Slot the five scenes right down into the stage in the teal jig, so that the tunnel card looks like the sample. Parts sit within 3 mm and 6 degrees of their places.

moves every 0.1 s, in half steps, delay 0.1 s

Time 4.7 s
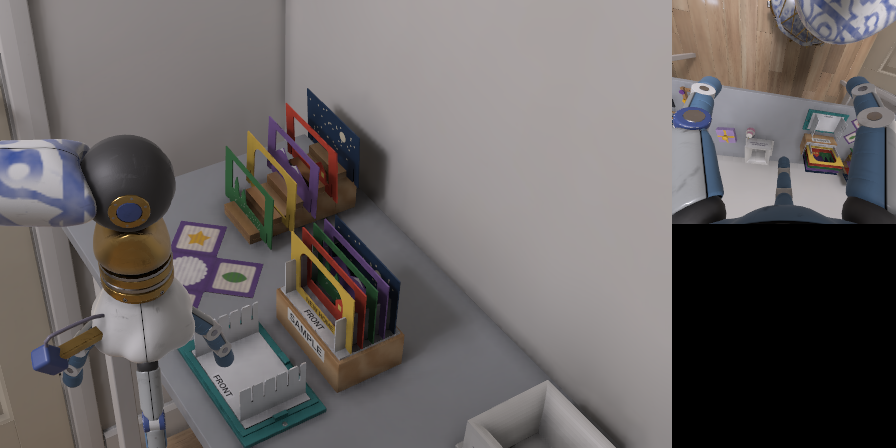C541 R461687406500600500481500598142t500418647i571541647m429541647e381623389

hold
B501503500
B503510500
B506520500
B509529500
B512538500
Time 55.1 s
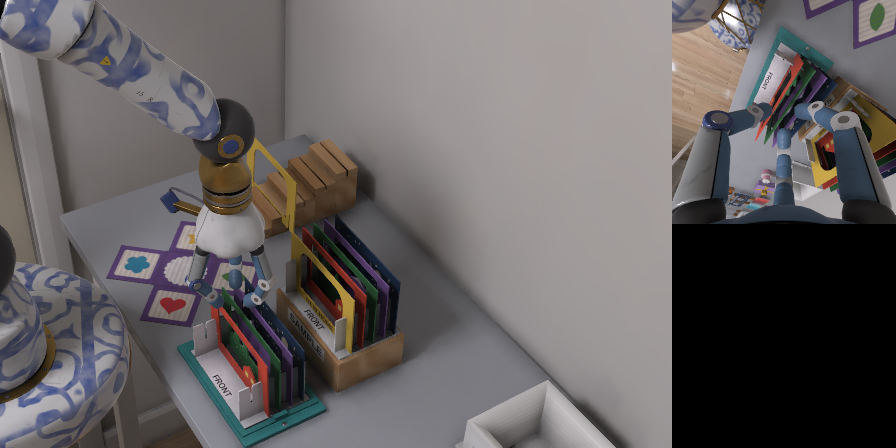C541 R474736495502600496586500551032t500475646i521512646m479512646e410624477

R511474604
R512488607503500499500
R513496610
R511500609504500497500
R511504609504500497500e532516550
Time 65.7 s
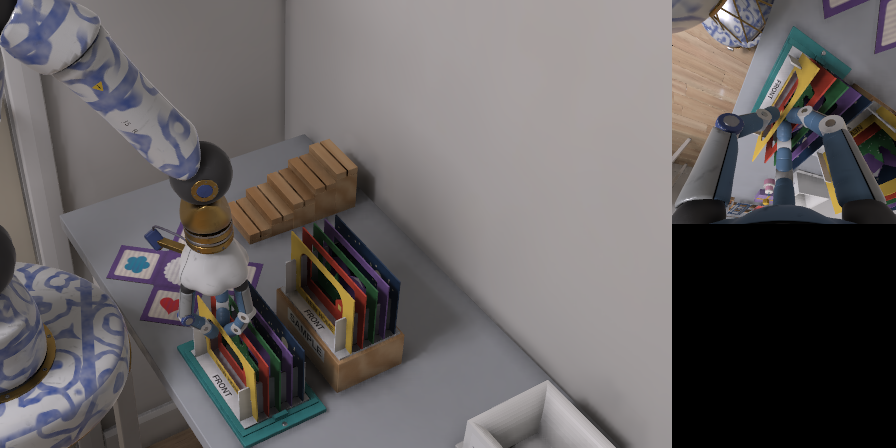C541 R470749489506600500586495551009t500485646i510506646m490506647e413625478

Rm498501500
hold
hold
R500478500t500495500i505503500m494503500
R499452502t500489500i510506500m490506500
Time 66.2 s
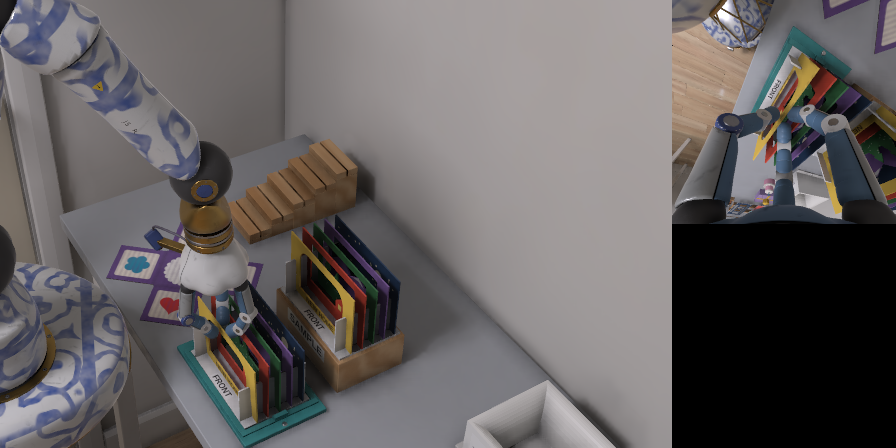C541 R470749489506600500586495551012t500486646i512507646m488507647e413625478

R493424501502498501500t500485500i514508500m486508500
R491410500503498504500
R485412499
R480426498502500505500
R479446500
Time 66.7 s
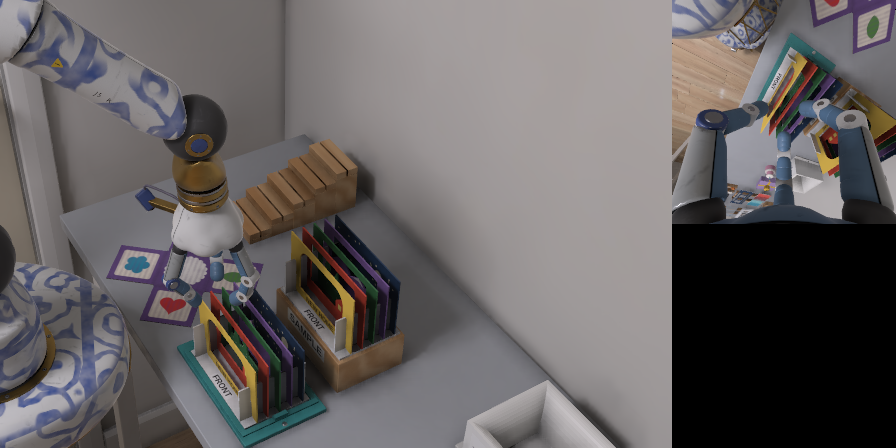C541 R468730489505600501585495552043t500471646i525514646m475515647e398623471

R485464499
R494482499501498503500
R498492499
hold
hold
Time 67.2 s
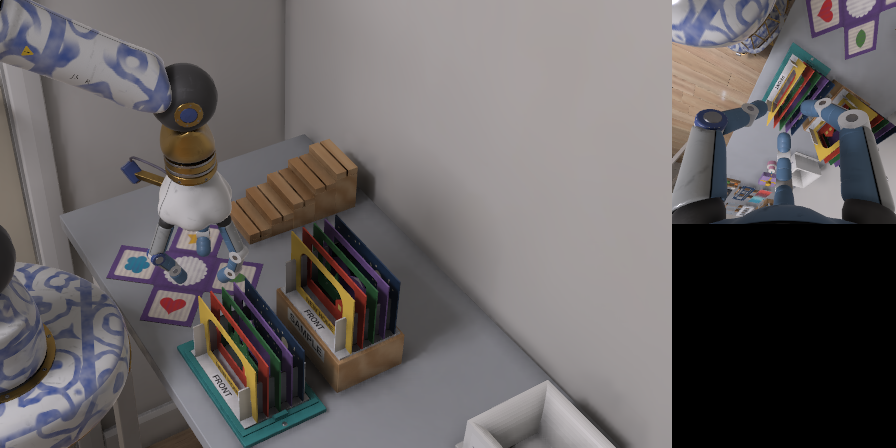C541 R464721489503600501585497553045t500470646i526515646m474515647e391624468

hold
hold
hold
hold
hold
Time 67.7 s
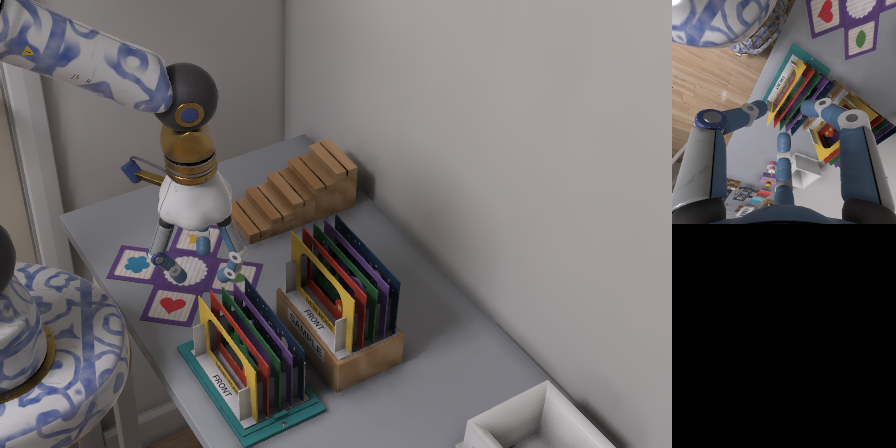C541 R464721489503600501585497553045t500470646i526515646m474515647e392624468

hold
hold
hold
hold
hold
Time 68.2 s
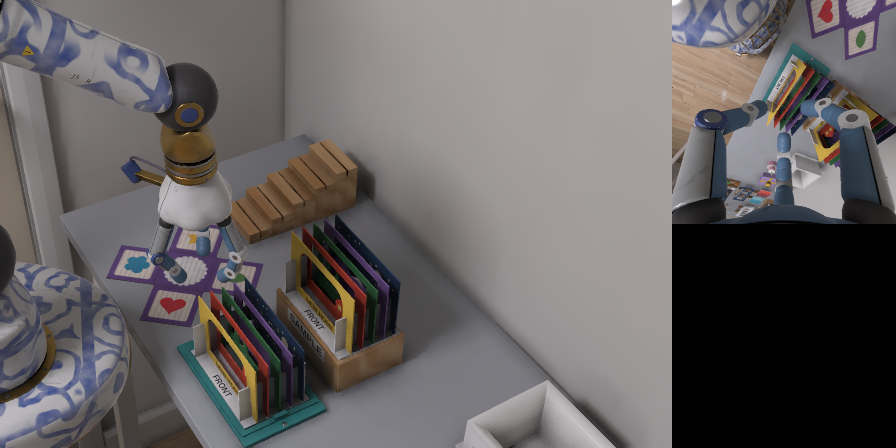C541 R464721489503600501585497553045t500470646i526515646m474515647e392624468

done
